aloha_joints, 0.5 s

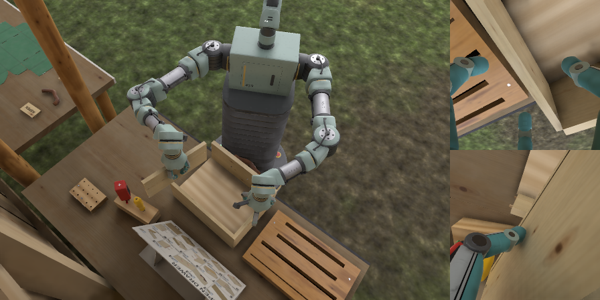R joints 89 42 -75 89 143 -139 53, 531 -275 1014, -5 -5 -100, 67 74 -7, 19, tips 0 -7 145, 14 18 149, -15 18 150. L joints 92 11 -96 63 127 -103 142, 607 61 933, 0 0 -100, -53 -85 0, 90, tips 0 53 147, 46 -26 147, -46 -26 146. Torso joints 355. Base. Camera 1082 -9 2141, -51 -7 -86, -17 99 2
[1.611, 0.199, -1.681, 1.096, 2.217, -1.806, 2.476, 0.63, 0.000, 0.053, 0.147, 0.046, -0.026, 0.147, -0.046, -0.026, 0.146, 1.559, 0.734, -1.307, 1.561, 2.489, -2.428, 0.924, 0.13, 0.000, -0.007, 0.145, 0.014, 0.018, 0.149, -0.015, 0.018, 0.150, 0.355, 0.000, 0.000, 0.000]

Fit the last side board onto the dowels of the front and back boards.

[1.615, 0.200, -1.683, 1.099, 2.220, -1.806, 2.475, 0.63, 0.000, 0.053, 0.147, 0.046, -0.026, 0.147, -0.046, -0.026, 0.146, 1.594, 0.779, -1.353, 1.676, 2.535, -2.444, 0.347, 0.02, 0.000, 0.024, 0.122, 0.009, -0.003, 0.144, -0.010, -0.002, 0.145, 0.353, 0.000, 0.000, 0.000]
